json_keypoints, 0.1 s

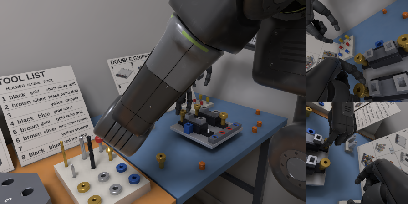R 535 -136 152, 0 0 -100, 25 97 0, 21, tips 15 22 124, 15 73 125, 6 44 74, -10 40 66, -22 39 60. L 444 16 96, 2 0 -100, -53 85 -1, 4, tips 1 -33 125, 29 -59 126, 7 -45 69, -10 -42 62, -21 -40 56. Base. Camera -187 456 425, 84 -42 -36, -46 -88 -4
{"right": {"points": [535.5, -136.0, 272.0, 530.1, -156.5, 152.1, 540.5, -116.4, 151.9], "thumb": [14.9, 21.7, 123.7], "index": [15.4, 72.6, 125.1], "middle": [6.0, 43.6, 73.9], "ring": [-10.3, 40.1, 65.7], "little": [-21.7, 39.4, 59.8]}, "left": {"points": [442.0, 16.1, 215.6, 437.7, 26.4, 95.5, 450.3, 6.0, 95.7], "thumb": [1.1, -32.8, 124.9], "index": [29.0, -58.8, 125.7], "middle": [6.5, -44.8, 69.5], "ring": [-9.8, -41.9, 61.8], "little": [-21.1, -40.4, 56.1]}, "base": [0.0, 0.0, 0.000]}

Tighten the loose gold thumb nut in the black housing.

{"right": {"points": [535.8, -136.1, 271.8, 530.4, -156.4, 151.9, 540.7, -116.6, 151.7], "thumb": [15.0, 21.8, 123.8], "index": [15.3, 72.1, 125.0], "middle": [5.9, 43.8, 73.8], "ring": [-10.4, 40.0, 65.6], "little": [-21.5, 39.5, 59.9]}, "left": {"points": [442.8, 15.8, 214.9, 437.8, 27.2, 94.9, 451.7, 4.8, 95.1], "thumb": [-2.4, -30.9, 124.9], "index": [32.5, -61.3, 125.7], "middle": [6.5, -44.8, 69.1], "ring": [-9.9, -41.8, 61.3], "little": [-21.4, -40.4, 55.9]}, "base": [0.1, 0.0, 0.000]}
